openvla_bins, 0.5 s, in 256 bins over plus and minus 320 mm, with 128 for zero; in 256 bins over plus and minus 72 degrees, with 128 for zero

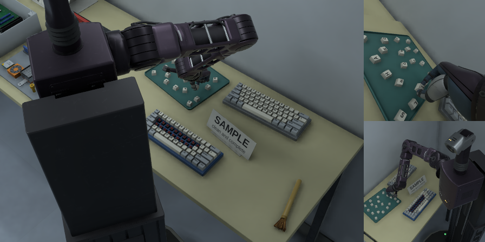R 52 -127 1689, 3 64 76, 47 -68 56, 4, tips 12 27 104, 13 51 105, 5 37 57, -8 34 50, -18 33 46. Base. Camera 1260, -2 -64 -76

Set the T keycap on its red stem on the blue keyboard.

111 158 95 126 77 67 0 128 128 128 128 128 128 128 128 128 128 128 128 128 128 128 128 128 128
